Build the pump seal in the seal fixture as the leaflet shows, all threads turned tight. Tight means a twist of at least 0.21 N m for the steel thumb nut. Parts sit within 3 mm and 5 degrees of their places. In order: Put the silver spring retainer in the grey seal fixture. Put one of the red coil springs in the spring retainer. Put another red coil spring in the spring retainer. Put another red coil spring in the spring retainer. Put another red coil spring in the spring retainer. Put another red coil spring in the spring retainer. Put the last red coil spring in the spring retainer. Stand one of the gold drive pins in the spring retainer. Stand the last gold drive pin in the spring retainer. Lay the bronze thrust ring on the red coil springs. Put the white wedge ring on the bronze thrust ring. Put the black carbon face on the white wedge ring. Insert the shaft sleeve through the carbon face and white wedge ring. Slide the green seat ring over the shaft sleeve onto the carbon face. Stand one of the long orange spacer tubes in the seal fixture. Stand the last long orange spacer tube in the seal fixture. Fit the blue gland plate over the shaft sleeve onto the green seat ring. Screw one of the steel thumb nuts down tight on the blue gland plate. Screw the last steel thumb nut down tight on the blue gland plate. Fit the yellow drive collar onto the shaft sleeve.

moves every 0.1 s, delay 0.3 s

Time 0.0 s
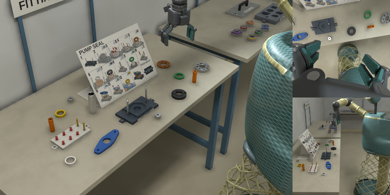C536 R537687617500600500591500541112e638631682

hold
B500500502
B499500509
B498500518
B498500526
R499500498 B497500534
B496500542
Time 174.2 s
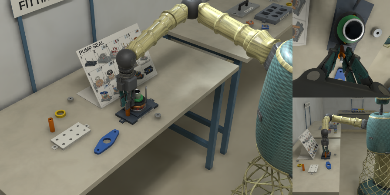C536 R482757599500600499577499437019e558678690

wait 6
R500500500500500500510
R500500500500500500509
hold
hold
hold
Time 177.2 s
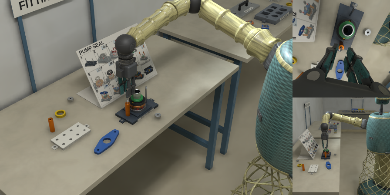C536 R482740599500600499577499437028e559671690

B518500500
hold
hold
hold
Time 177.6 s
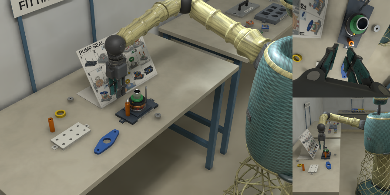C536 R469741599501600499577499437028e547671690

hold
hold
hold
hold
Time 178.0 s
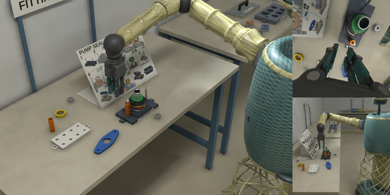C536 R470740599500600499577500437028e548671690

hold
hold
R499500499500500500506
R495499497
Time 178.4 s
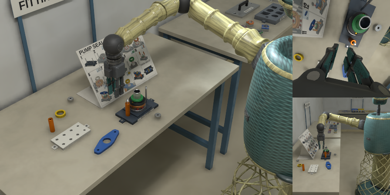C536 R469740599500600499577499437028e547671690

R488500495
R476503491
R464505487
R456506484
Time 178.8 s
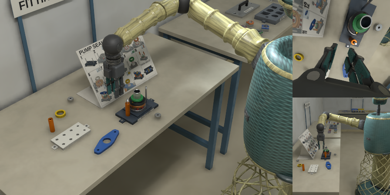C536 R467740598500600499577499437034e546671688

R453508483
R452509483e470507464
R451508483e470510462
R451509483e471511460
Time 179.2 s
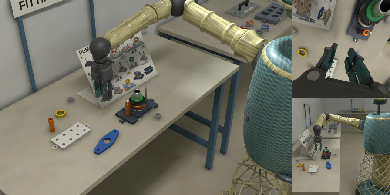C536 R451742592501600499577499437034e534671675

R451509482501500501500e472511457
R451509482
R452508482
R454508484
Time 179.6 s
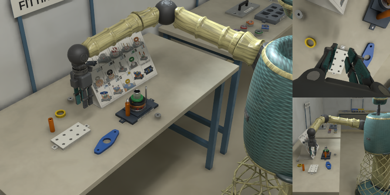C536 R429747585501600499577498437034e521676657

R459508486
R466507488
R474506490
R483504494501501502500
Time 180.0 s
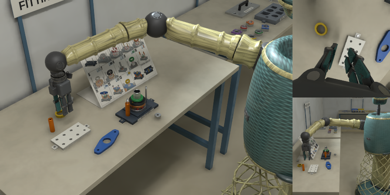C536 R409750578502600499577498437034e511682635

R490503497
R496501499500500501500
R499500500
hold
